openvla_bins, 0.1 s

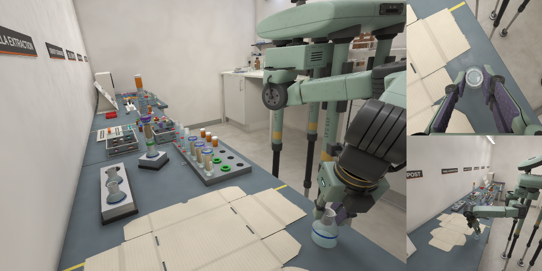R 269 164 450, 13 70 71, 99 -4 -14, 28. Base. Camera 1200, -8 -93 -36

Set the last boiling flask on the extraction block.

125 117 125 128 127 128 53 128 128 128
